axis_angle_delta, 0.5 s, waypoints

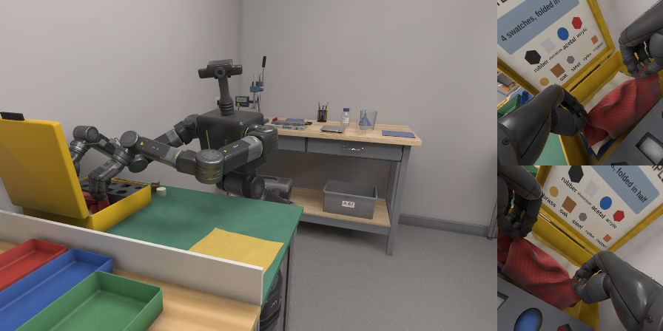R 670 -242 876, 11 5 -99, 93 36 12, 0, tips 17 37 123, 23 52 126, 3 52 125, -13 47 122, -27 49 109. L 633 -84 876, 13 -13 -98, -99 -6 -12, 0, tips 15 -40 123, 21 -54 126, 4 -52 124, -12 -47 122, -28 -49 109. Base. Camera 1091 972 1307, -74 -61 -29, -64 77 2

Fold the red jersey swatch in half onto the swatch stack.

right position: 2.7 0.9 -2.5; rotation: 0.23 -0.95 -0.19 2.4; gripper: 0.0; thumb: 0.0 1.7 -0.6; index: -0.2 -1.2 -0.5; middle: 0.1 -0.6 -0.3; ring: 0.0 0.0 0.0; little: 0.0 0.0 0.0
left position: 2.6 1.0 -2.5; rotation: 0.16 -0.98 0.14 2.2; thumb: 0.2 -1.7 -0.7; index: -0.1 1.3 -0.5; middle: 0.0 0.3 -0.1; ring: 0.0 0.0 0.0; little: 0.0 0.0 0.0
base: 0.0 0.0 0.0
